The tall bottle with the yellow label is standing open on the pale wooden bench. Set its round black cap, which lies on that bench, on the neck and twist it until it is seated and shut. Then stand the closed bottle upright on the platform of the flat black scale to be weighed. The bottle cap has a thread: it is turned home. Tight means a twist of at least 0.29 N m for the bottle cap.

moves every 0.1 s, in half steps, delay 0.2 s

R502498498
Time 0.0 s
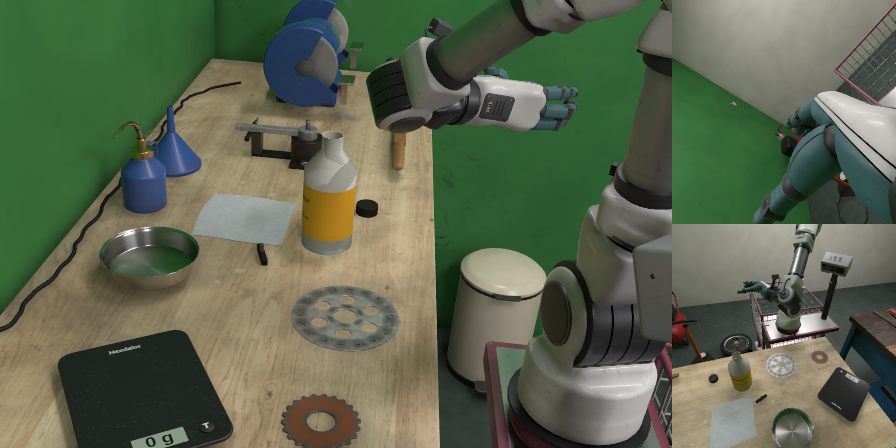C529 R574581504542509590589514457096t515488623i521606624m504606625r487607622e584520419

hold
R504504500496504506500
R506514500490510514500
R508524504485518522500
R506534504479524531500
R500544506473528541500
R488552508470532551500
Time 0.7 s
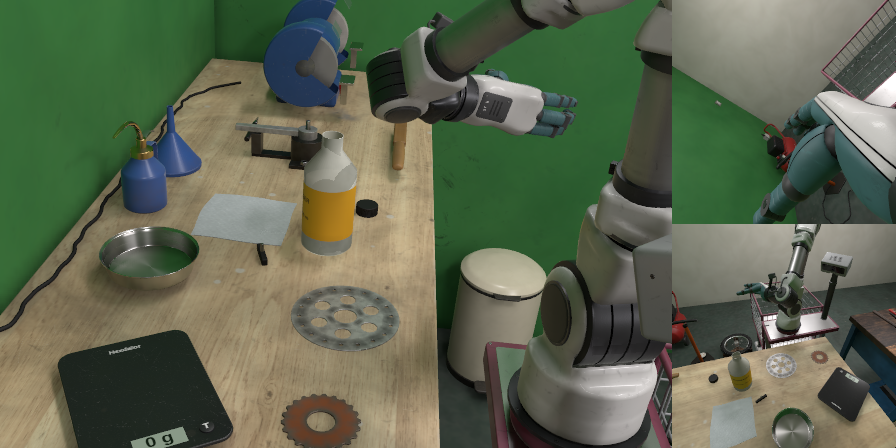C529 R575584505547519586585519450096t515488623i521606624m504606625r487607622e584519421

R476554511468536557500
R460552517468540565500
R445546530470540571500
R429538546474542577500
R422524562480542579500
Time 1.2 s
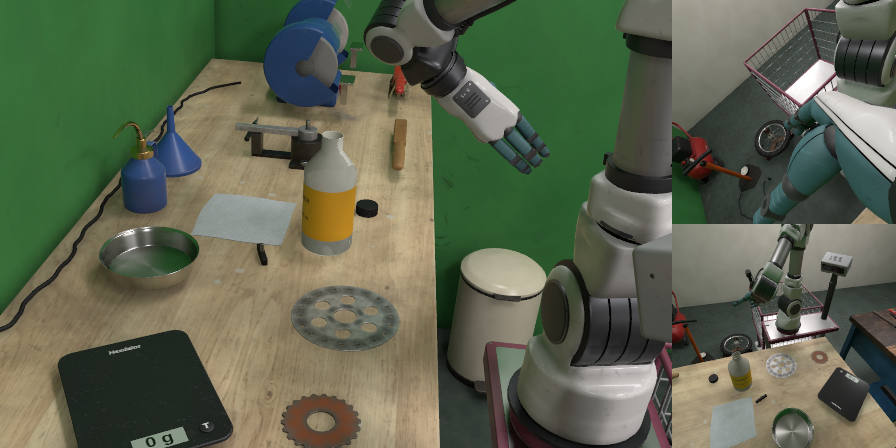C529 R570600507550562560552534421096t515488623i521606624m504606625r487607622e583519433

R418508580486540578500e496508574
R423492598494540574500e494510568
R427480612502538570500e492512566
R446470618508536564500e496514560
R458462619512534558500e496514556
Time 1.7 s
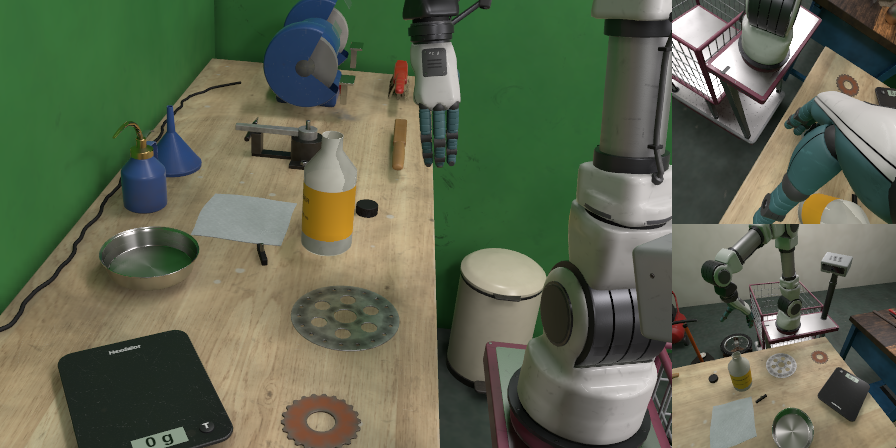C529 R548606524512593534493535407096t515488623i521606624m504606625r487607622e582520453

R471460611513530548500e497514548
R483462595513524538500e497512540
R492466576511518530500e499510530
R496474554511514522500e499508522
R499484530506508512500
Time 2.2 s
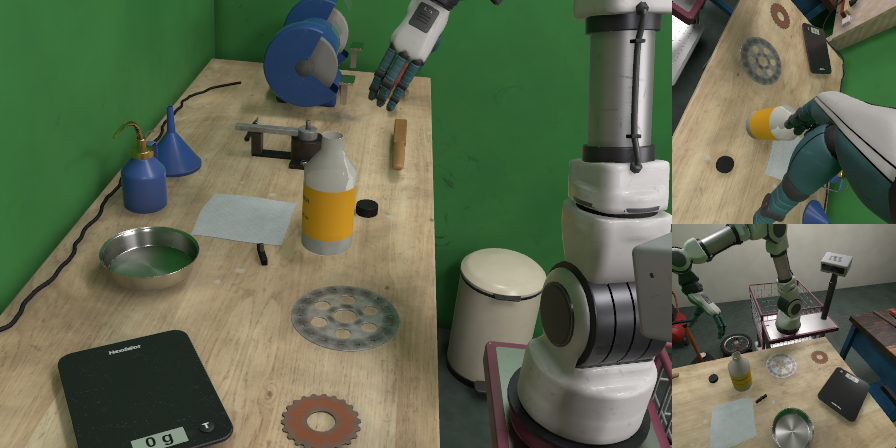C529 R536598554480588542452529417096t515488623i521606624m504606625r487607622e581524466

R500490508
hold
R504496498502500500500
hold
R502502496500500500500t500505501i500495501m500494500r500494500
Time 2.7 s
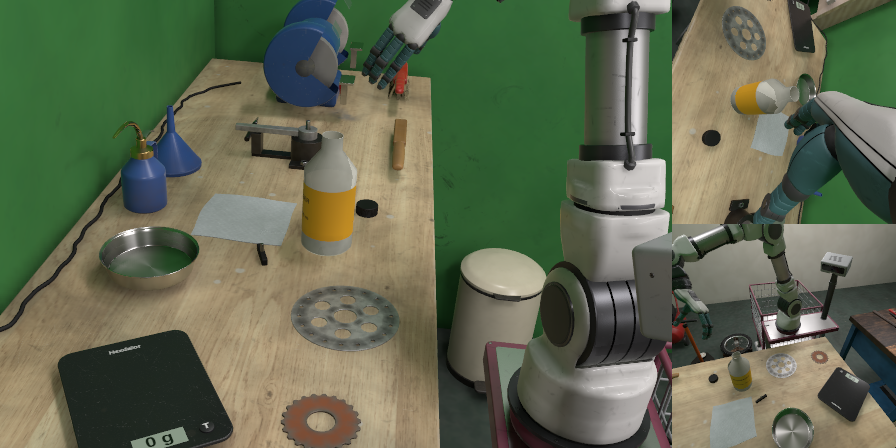C529 R535594562474584547444527422096t515488623i521606624m504606625r487607622e581525469

R496526496492500496500t500512501i500488501m500488500r500488500
R490556498484502492500i500486501m500488500r500488500
R486584500478502489500t500513500i500488500m500488500r500488500
R484596498474502487500t500502500i500501500m500499500r500494500
R484602496472502485500t500511501i500495500m500496500r500494500
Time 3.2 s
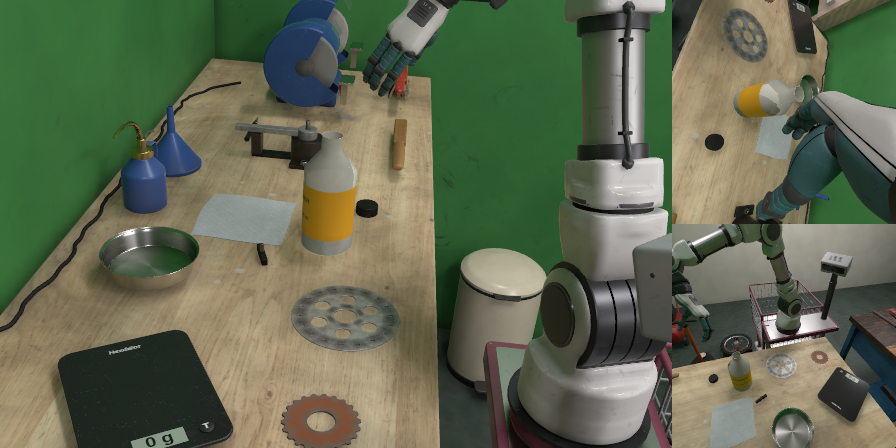C529 R534601562477587543444524421082t515498624i521594626m504596625r488596622e580526473

R484604496472502485500t500505500i500496500m500495500r500496500
R484604498472502487500t500504500i500497500m500495500
R484598498472502487500i500500499m500499500
R488588498476502487500t500514499i500492500m500496500
R490578500478500489500t499500500i500498500m500498500
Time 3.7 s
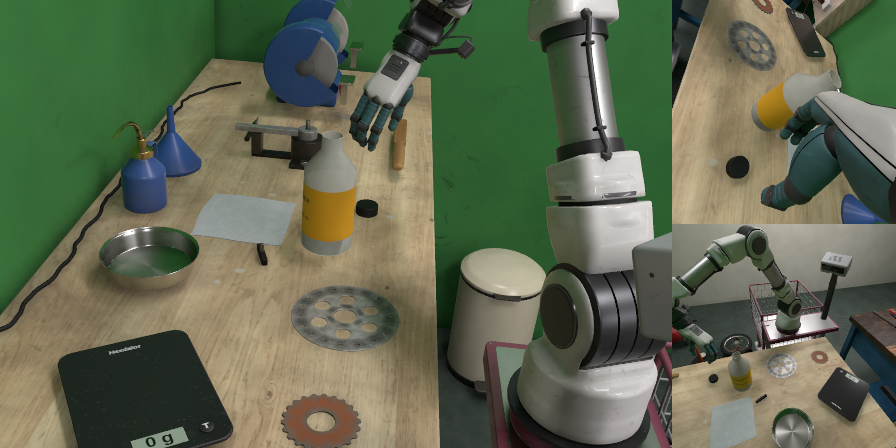C529 R529628561490597520445511417064t515508625i521587626m504587625r488587622e572537491

R494564500482500491500t500507499i500495500m500496499
R496552500484500492500t500493500i500503500m500501500
R498524498492502496500m500501500
R500506498
hold
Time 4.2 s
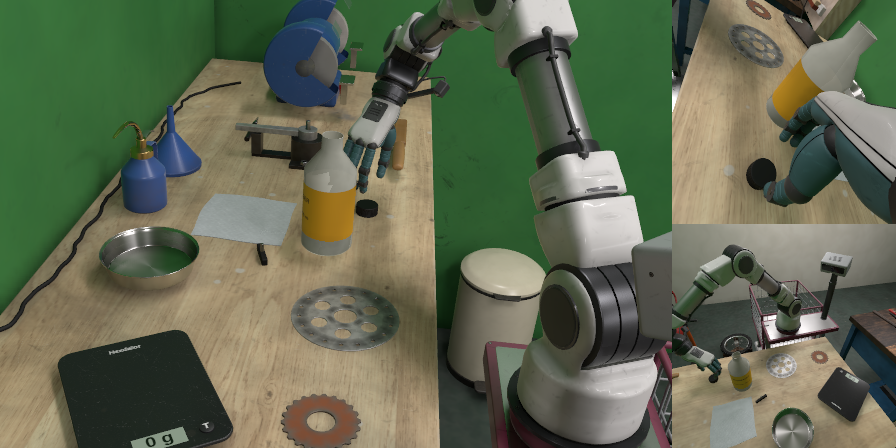C529 R527648561500600501445501417055t515514624i521583625m504584625r488586622e565550506

hold
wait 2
R504494496
hold
hold
R502496498
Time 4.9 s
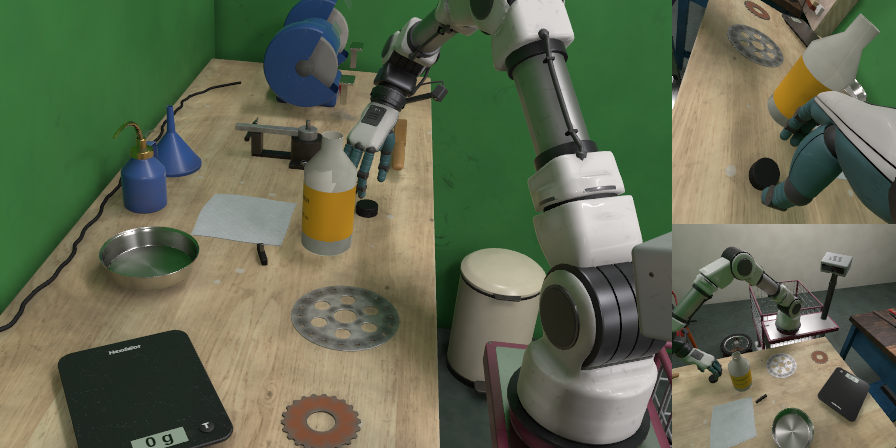C529 R527649561500600500444500417062t515509624i521585626m504586625r488586622e565551507

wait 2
R502512496t500502500i500499500r500497500
R500528496t500507500i500497500m500498500r500494500
R500538496t500505500i500495500m500495500r500495500
R500540498t500504500r500496500
R502536498t501500500i500499500m499500500
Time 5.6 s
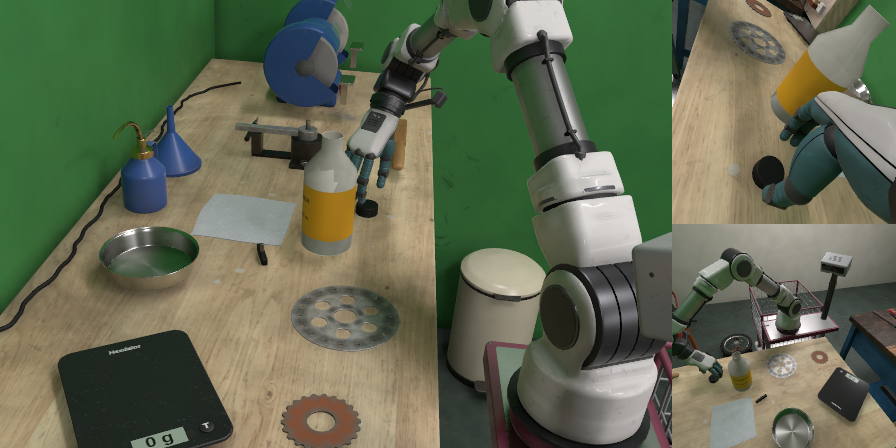C529 R527653560500600500444500417057t515512624i521584626m504585625r488582622e565552508

R502528498t500507500i500497500m500499500
R502514498t500499500i500499500
Rt500505500i500496500m500497500
Rt500497500i500499500m500498500
Rt500504500i500495500m500495500r500495500
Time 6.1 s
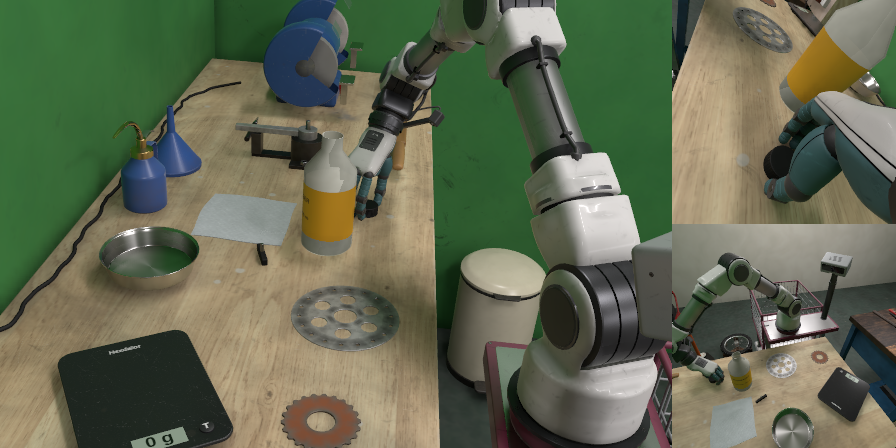C529 R527661560500600500444500417049t515516624i521579626m504581625r488580622e564556511

Rt500504500i500495500m500495500
Ri500495500m500495500r500495500
Rt500504500i500494500m500495500r500495500
Rt500504500i500494500m500495500r500495500
Rt500501500i500497500m500495500r500495500
Rt500499500i500500499m500498500r500495500
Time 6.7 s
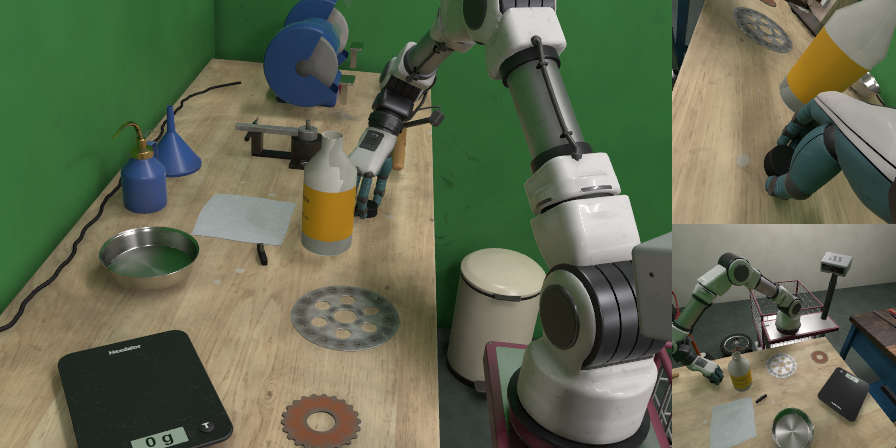C529 R527661560500600500444500417038t515520625i521572626m504574625r488574622e564556511

Rt500507499i500495499r500495500
Rt501515497i500492498m500498499
Rt501520495i500489498m500496498
hold
Ri499488497m500494498r500499500
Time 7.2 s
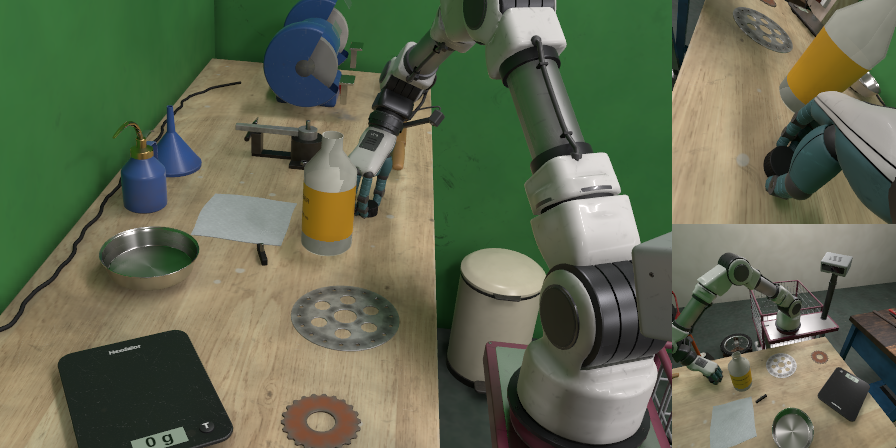C529 R527661560500600500444500417035t515521625i521570625m504571626r488566622e564556511

hold
hold
R500470492500496500500
R496442488500492500500
R494416484500486500500e493472470
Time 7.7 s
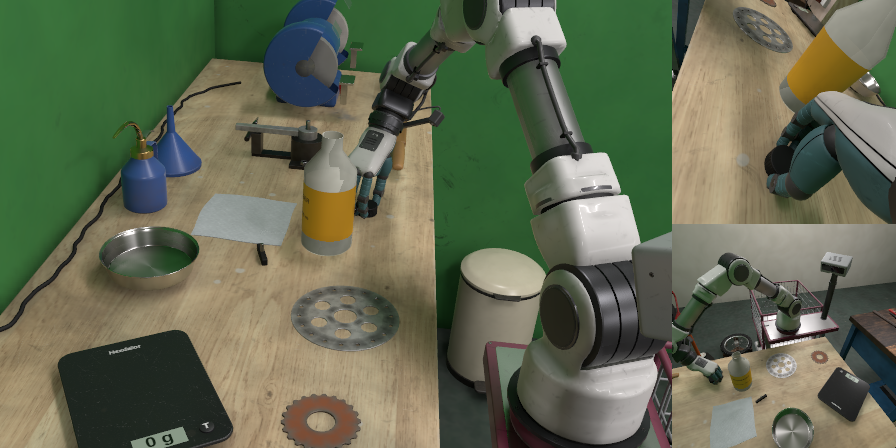C529 R527661560500600500444500417033t515523624i521570625m503572625r488565622e564556511

R494404484500480500500
R491394482500476500500
R491392482500476500500
R489390480500476500500
R487390476500478500500
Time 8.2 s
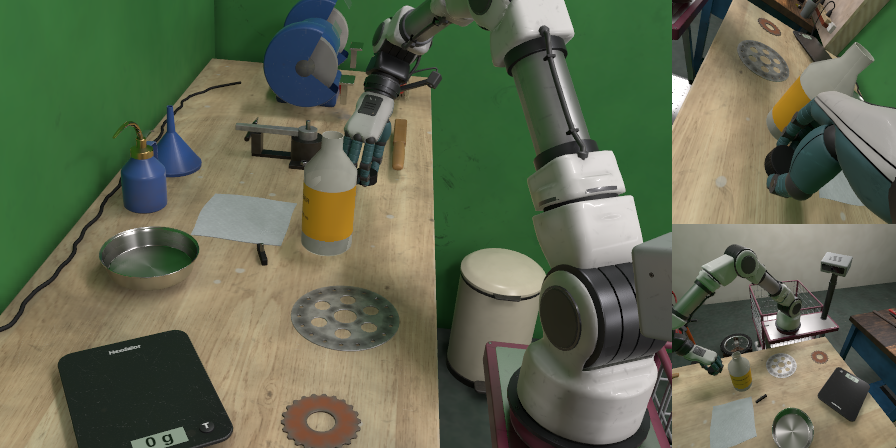C529 R525641557500600500456500410033t515523624i521570625m503572625r488565622e564548503

R485396470500478500500
R481400463500478500500
R470416449498476500500
R464434437498476500500
R460460429500476500500
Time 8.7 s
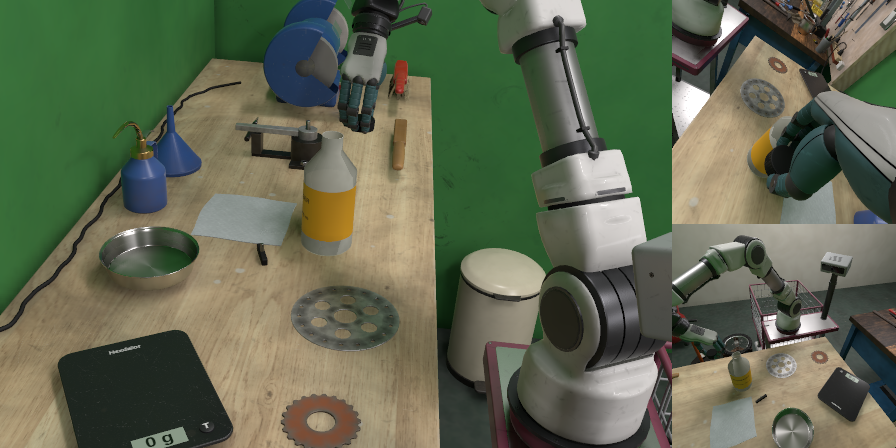C529 R521613551500600501476501403033t515523624i521570625m503572625r488565622e564541494

R462484433500478500500
R466496439500482500500
R475498453500486500500
R487498472500492500500
R496498488
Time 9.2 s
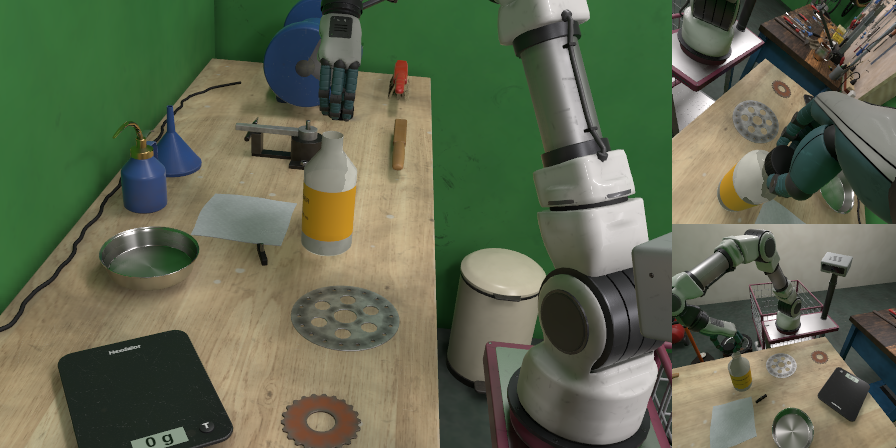C529 R511605534500600500496500400033t515523624i521570625m503572625r488565622e561536485

hold
hold
R500508498
R500520498
R502526498
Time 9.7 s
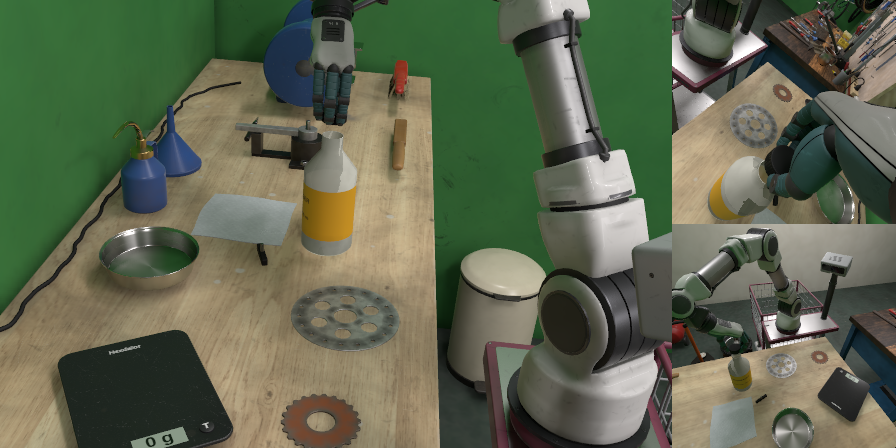C529 R509605531500600500500500400033t515523624i521570625m503572625r488565622e560535483

R502522498
R502518498
R502514498
R502512498
R502512498
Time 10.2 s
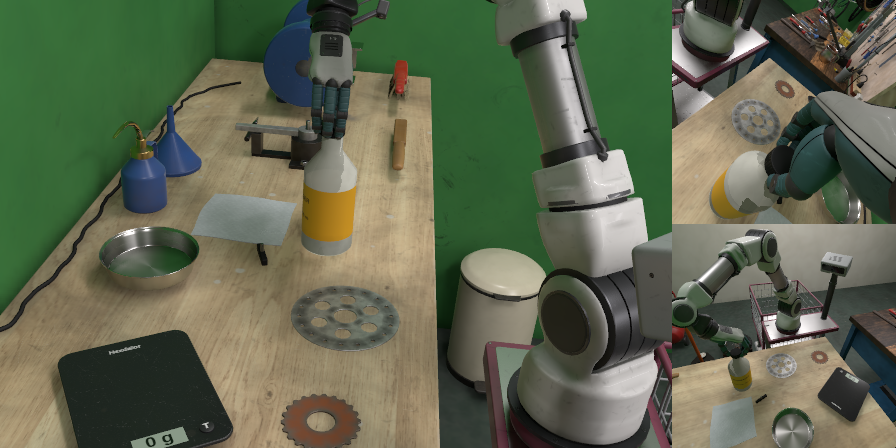C529 R509611531500600500499500400033t515523624i521570625m503572625r488565622e560536485

R502510496
R502508496
hold
R502502498
hold
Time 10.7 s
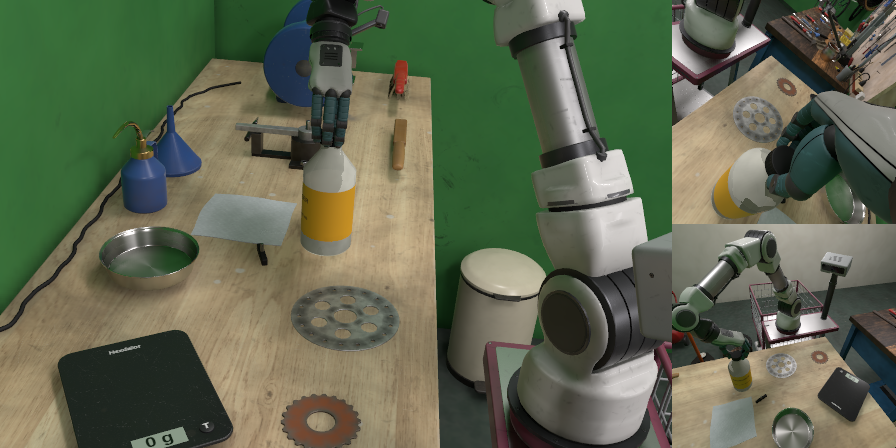C529 R509614531500600500499500400033t515522624i521569625m503571625r488565622e560537485

hold
R502506498500516500500t503526493i499484496m501492498
R502508496500534500500t503530491i499482495m501491498
R502508496500554500500t504531490
R502510496500570500500
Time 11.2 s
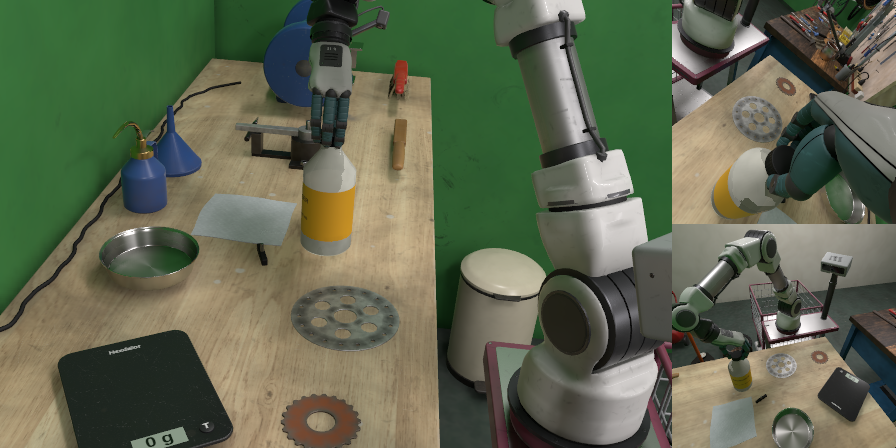C529 R509615531500600500496500400033t515522624i521569625m504571624r488565622e560536485

R500510496500586500500i500482495
R500510494500598500500
R500512494500604500500
R500512494500604500500
R500512496500606498500
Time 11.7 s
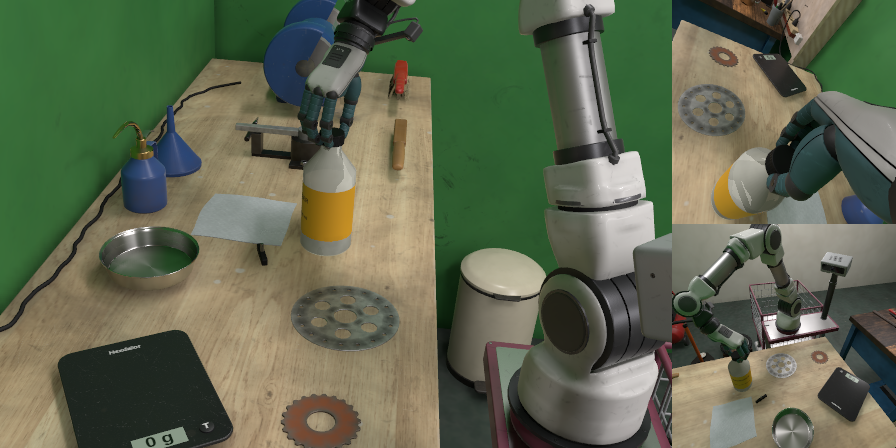C529 R508615530500600500435500424032t515523624i522569625m504571625r488565622e567530476

R500514496500608498500
R500514496500604500500
R500514496500602500500
R502516498500588500500
R502516498500574498500
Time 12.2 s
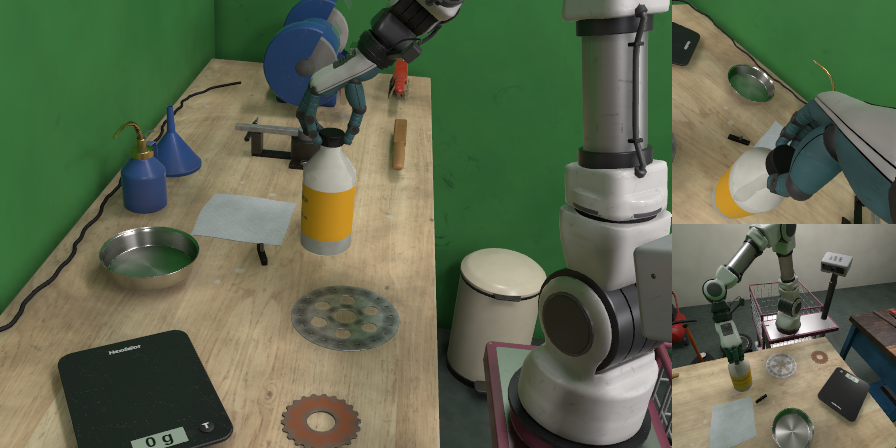C529 R508615530500600500400500506032t515523624i522569625m504571624r488565622e576522456

R502516498500562498500
R502518498500558498500
R504518496500552498500
R504518496500548498500
R502518498498546500500e482500493
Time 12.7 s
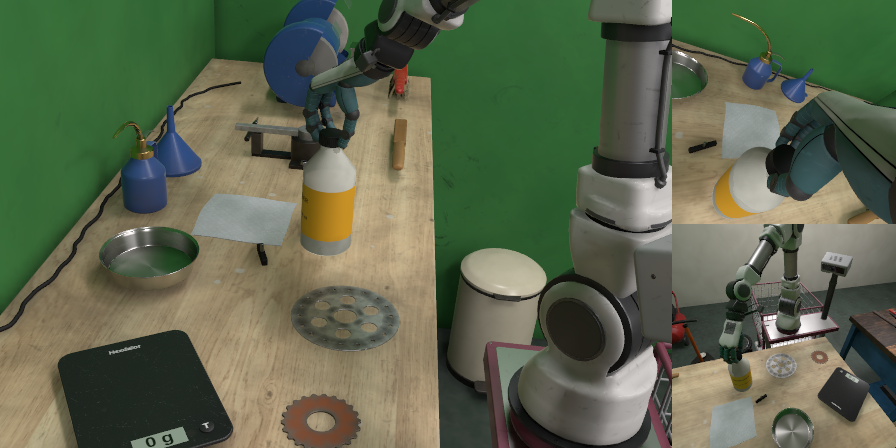C529 R507615530500600500425500566032t515523624i522569625m504571624r488565622e580520446

R502518498498550498500e474502493
R502518498498558498500e466504493
R504518498500566498500
R504518500500566498500
R504520500500576498500
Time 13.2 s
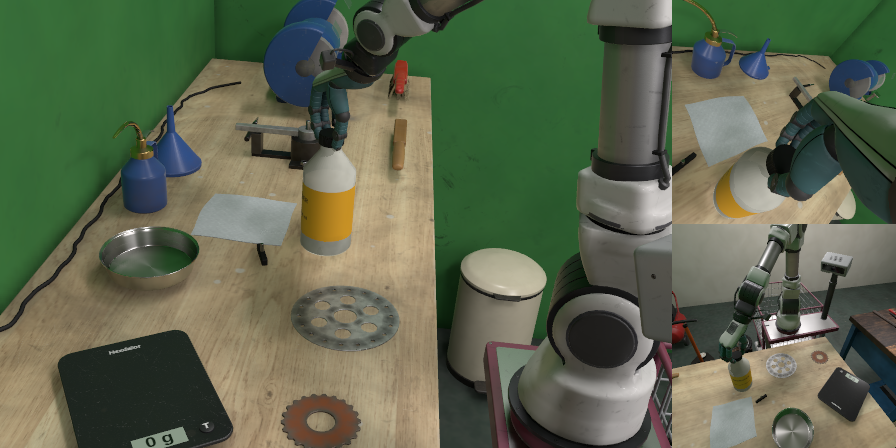C529 R506615530499600499459500591032t514523624i522569625m504572624r488565622e577520443

R504520500500592498500
R504520502500602498500
R504522500498608498500
R506522500498608498500
R506522500498608498500
